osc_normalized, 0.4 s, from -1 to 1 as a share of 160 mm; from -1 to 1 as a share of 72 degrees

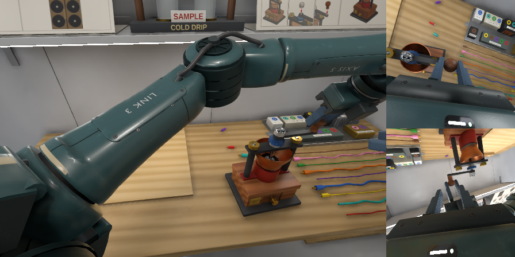R 545 -98 1025, 36 86 -37, -92 39 1, 40. L 595 12 1008, 34 34 -88, 72 -69 1, 30. Base. Head 35 35. Camera 100 50 1255, 67 46 -58, 57 -82 0

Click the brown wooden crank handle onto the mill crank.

[0.000, 0.000, 0.000, 0.000, 0.000, 0.000, 0.27, 0.003, 0.001, -0.031, 0.000, 0.000, 0.000, 1.00, 0.000, 0.000, 0.000, 0.000, 0.000]
